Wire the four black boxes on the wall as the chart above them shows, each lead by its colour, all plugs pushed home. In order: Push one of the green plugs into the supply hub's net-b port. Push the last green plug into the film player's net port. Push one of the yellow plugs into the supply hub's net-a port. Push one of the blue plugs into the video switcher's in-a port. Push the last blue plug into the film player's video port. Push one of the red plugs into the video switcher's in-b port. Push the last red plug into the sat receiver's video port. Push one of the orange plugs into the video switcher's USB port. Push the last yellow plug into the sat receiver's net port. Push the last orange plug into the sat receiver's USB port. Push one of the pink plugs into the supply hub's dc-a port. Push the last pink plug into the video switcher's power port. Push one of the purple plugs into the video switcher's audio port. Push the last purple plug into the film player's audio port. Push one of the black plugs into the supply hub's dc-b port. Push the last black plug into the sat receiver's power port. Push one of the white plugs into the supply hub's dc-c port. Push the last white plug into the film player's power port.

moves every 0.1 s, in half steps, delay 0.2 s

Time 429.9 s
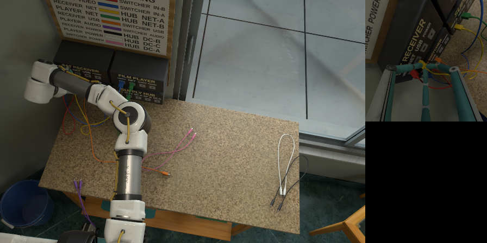C564 R408780431512576563485565425009t500482699i507503699m493503699e479706350

R500500497525500493500
R498502496532502491500
R498502496538502491500e477488498
R498504496541502491500
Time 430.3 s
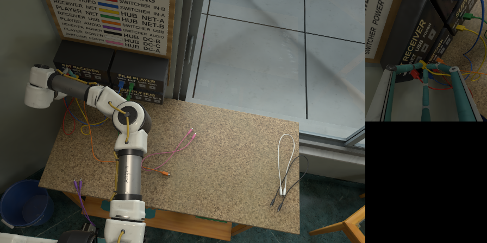C564 R408780431513571569486570430010t500482699i507503699m492503699e479705350

R497502497542502490500
R499504499541502491500
R499502499539502490500
R500502500534500493500
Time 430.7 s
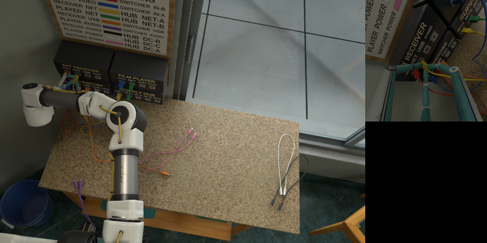C564 R408780431517553583490585448010t500482699i507504699m492504699e474704350

R500500500527500494500
R500500500518500495500
R499498501511502497500
hold
